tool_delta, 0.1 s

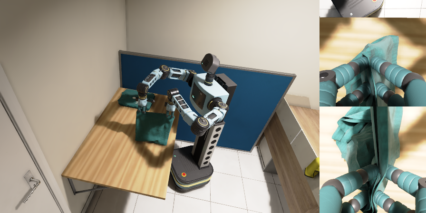R -56 973 1156, 2 100 8, -18 9 -98, 0, tips 18 0 129, 19 16 129, -19 7 127, -19 -10 127. L 156 973 1116, 2 100 9, -19 9 -98, 0, tips 19 4 132, 19 -12 132, -19 -7 132, -19 9 131. Base. Camera 1259, 5 62 78, 100 -8 0

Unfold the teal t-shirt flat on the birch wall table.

R500500500500500500500t500525482i500461474m500468476r500532478 L500500500t500469477i500544464m500542463r500458465 B500500500
